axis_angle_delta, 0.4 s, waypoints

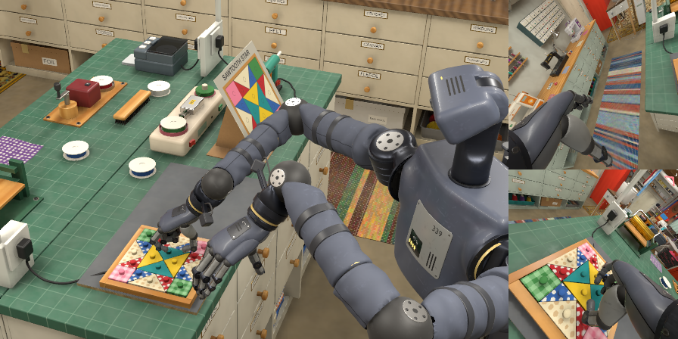R 542 -402 916, 0 0 -100, 93 -37 0, 19, tips 17 24 107, 17 71 108, 7 44 67, -10 42 59, -22 41 53. L 537 -7 1171, 0 0 -100, -100 0 0, 96, tips 15 12 123, 21 -106 124, 4 -106 125, -13 -107 122, -28 -104 102. Camera 851 926 2064, -30 -78 -56, -94 35 1

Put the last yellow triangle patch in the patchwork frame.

right position: -5.4 -2.3 5.4; rotation: 0.02 0.00 -1.00 7.3; gripper: 2.5; thumb: -0.1 -0.4 0.0; index: -0.1 0.4 0.0; middle: -0.1 0.0 0.5; ring: 0.0 0.0 0.4; little: 0.0 -0.1 0.4
left position: 0.0 0.0 0.0
